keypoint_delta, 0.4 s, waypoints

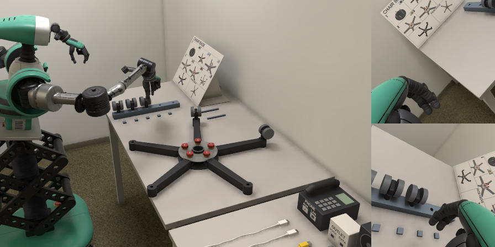R -196 806 1839, 1 100 1, 6 -1 100, 67, tips 15 6 124, 23 87 125, 6 88 125, -10 40 66, -22 39 59. L -627 771 2287, 0 100 1, -99 0 -12, 38, tips 15 -20 124, 24 -74 126, 6 -73 126, -10 -40 66, -22 -39 60. Base. Camera 954, -1 46 89, 100 3 0

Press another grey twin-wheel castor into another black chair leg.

R470507532510500496491499505t500500500i500500500m500500500r500500500l500500500 L500500500504500501495500500t501501500i500500500r500500500l500500500
